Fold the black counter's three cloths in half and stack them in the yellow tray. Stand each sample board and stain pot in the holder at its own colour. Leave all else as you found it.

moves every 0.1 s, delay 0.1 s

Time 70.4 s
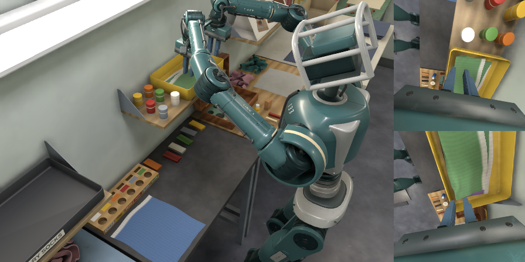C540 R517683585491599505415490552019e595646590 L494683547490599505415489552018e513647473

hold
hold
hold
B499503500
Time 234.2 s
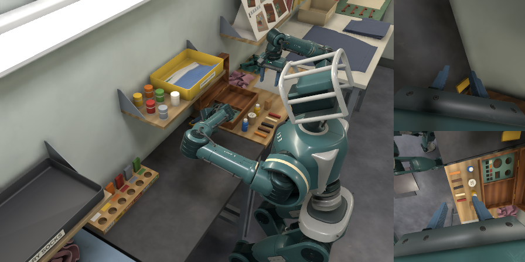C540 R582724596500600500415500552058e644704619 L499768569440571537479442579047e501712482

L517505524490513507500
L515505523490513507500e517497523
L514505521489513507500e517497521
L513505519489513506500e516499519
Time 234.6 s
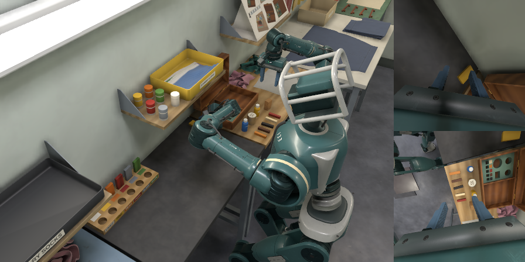C540 R582724596500600500415500552058e644704619 L506770580439571537501455589047e508711494

L512507517489513506500
L510507514490513507500
L508507511490513507500
L505507509490514506500
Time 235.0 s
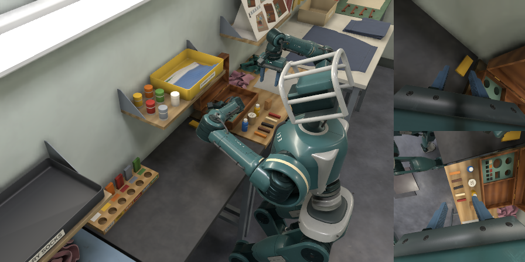C540 R582724596500600500415500552058e644704619 L511773587440571537523472593047e514712502

L502509508491514506500
L500511508492515506500
L497512508492516506500
L496513508493515505500
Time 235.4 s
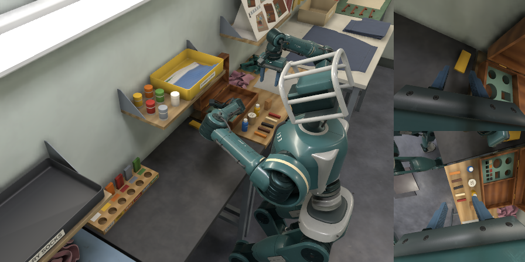C540 R582724596500600500415500552058e644704619 L512777591441570540545488589047e517713504

L496511507494512504500
L497508504496508503500
L498504501498504501500
hold
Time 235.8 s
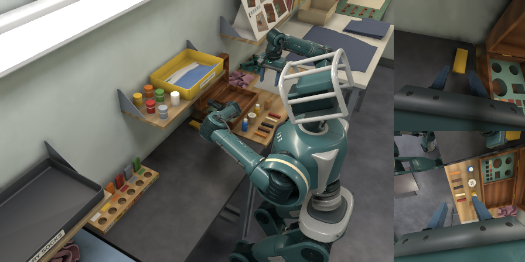C540 R582724596500600500415500552058e644704619 L511781594444571543561499579047e517715505

hold
hold
L499501501
L498503502
L498504503
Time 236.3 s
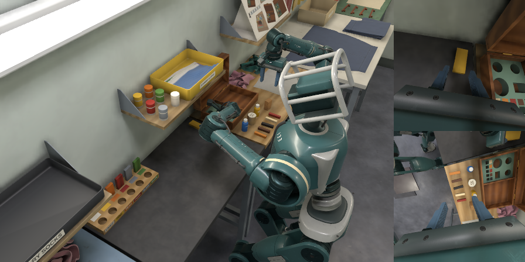C540 R582724596500600500415500552058e644704619 L510782594445571544562499579047e516715504

L497504503
L497504502
L497504502
L497504503500500501500
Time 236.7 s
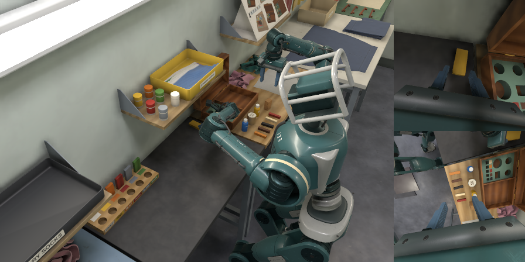C540 R582724596500600500415500552058e644704619 L509783595445571544561499579047e517717505

L497504503
L497504503
L496504502
L497504502
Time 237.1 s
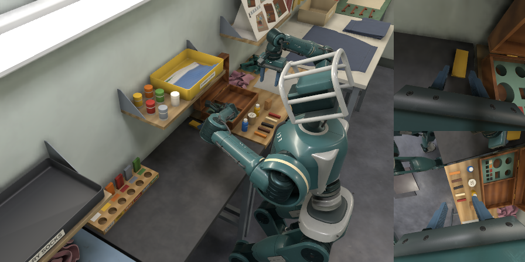C540 R582724596500600500415500552058e644704619 L508785596444570544561500579047e517718506

L497504503
L497504503
L497504502
L497504502
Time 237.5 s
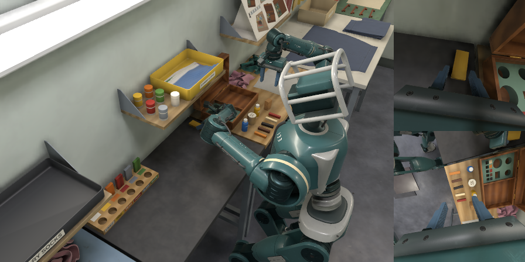C540 R582724596500600500415500552058e644704619 L506787598444570544561500579047e518720506

L497504503
L497504503
hold
hold
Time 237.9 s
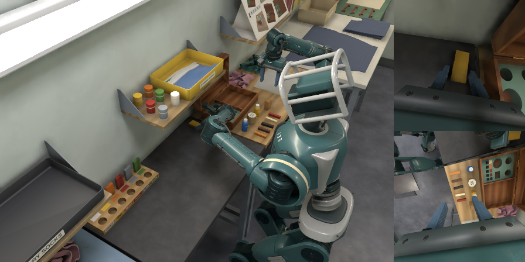C540 R582724596500600500415500552058e644704619 L505789599444570544561500579047e518722507

L500500500
hold
L500500500500500500477
hold
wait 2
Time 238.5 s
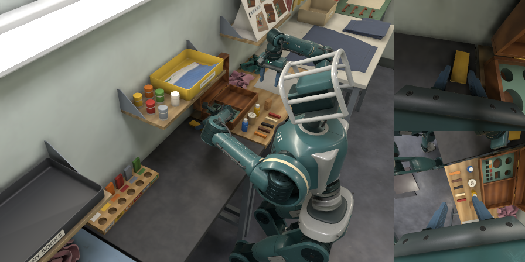C540 R582724596500600500415500552058e644704619 L505789599444570544562500579037e518722507

hold
hold
L501489499
L502477498501499499500e498484497
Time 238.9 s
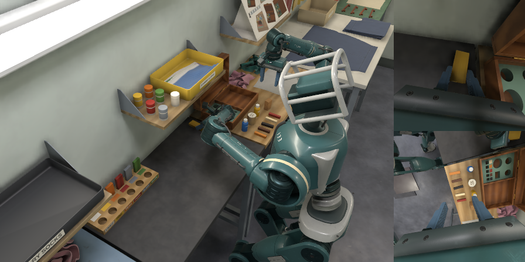C540 R582724596500600500415500552058e644704619 L505788599444570544562500579035e518722507

L501473494503495498500e497479494
L499476488505491496500
L492479478506487495500
L487482469507485494500
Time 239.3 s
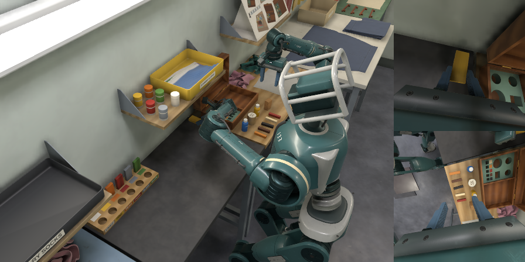C540 R582724596500600500415500552058e644704619 L505777595443570542554493584035e516714504

L483486463508485494500
L482489462508485494500
L483492465509485494500
L484493469509486494500e484493472
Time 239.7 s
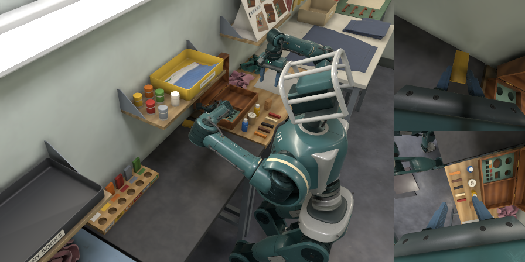C540 R582724596500600500415500552058e644704619 L498772579440571538532478592035e507709492

L485494472509487493500
L486494473510487493500
L487494475511487494500
L487495476511487494500
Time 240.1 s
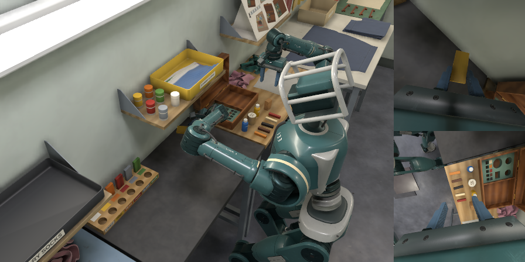C540 R582724596500600500415500552058e644704619 L492769566440571537511462592035e501708480

L487495476510487493500
L487495476510487493500
L487495476511487493500
L487496477511487494500e493502473
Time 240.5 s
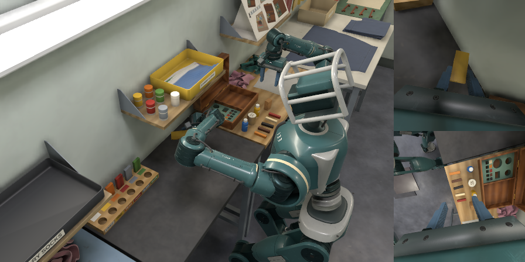C540 R582724596500600500415500552058e644704619 L486766556440571536489447584035e496709468

L487496477510488494500e495501474
L487496477510488493500
L487497477511487493500
L487498477511487494500
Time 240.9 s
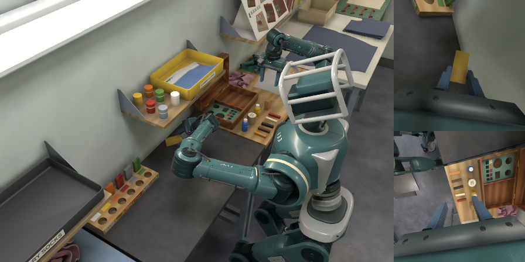C540 R582724596500600500415500552058e644704619 L481765546440571537468436570035e493710456

L486498476510487494500
L486498476510487493500
L485499476510487493500
L484499475511488494500
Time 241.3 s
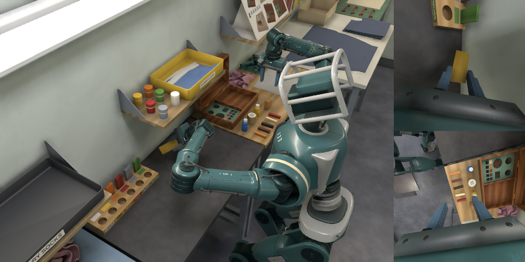C540 R582724596500600500415500552058e644704619 L475764535440571536449431551035e493714444

L484499473511488494500e504505469
L484500472510487493500
L482500471510487493500
L480500469511487493500
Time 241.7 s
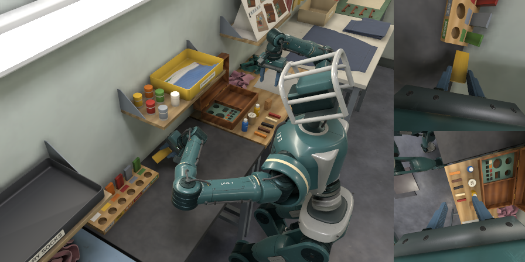C540 R582724596500600500415500552058e644704619 L468764523440571536434430528035e494716430

L478500466511487494500
L477501465510488494500
L476500464510488494500
L475500463511487493500e516505469
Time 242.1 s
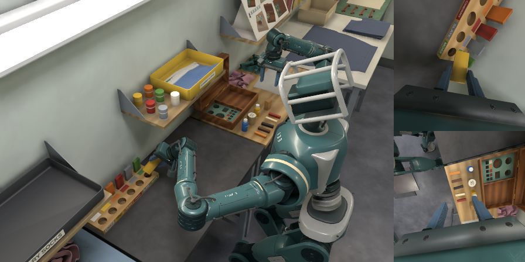C540 R582724596500600500415500552058e644704619 L458764508440571536425434504035e499721415

L475501462511487493500e517502472
L475501463510487494500
L474501464510487494500
L475500465511488493500
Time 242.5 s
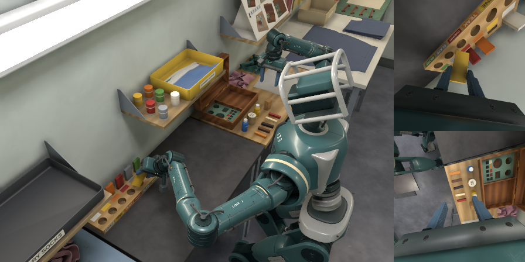C540 R582724596500600500415500552058e644704619 L447764492439571536421443478035e506723403

L476501467511488493500
L477501469510487494500
L477501471510487494500
L479501474511487494500
